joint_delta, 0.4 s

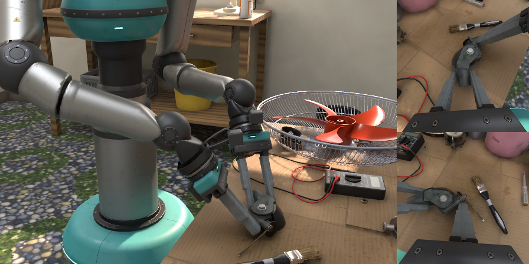R joints 44 16 -85 74 -141 32 13, 437 104 25, 37 53 -76, 83 -55 1, 0. L joints -18 -9 10 111 11 -58 153, 359 174 21, 60 -10 -80, -18 -98 -1, 34. Torso joints 124. Camera 981 -267 460, -84 40 -36, 43 90 0

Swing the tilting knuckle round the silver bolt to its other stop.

R509475499467515491488500 L500503497500504495496466
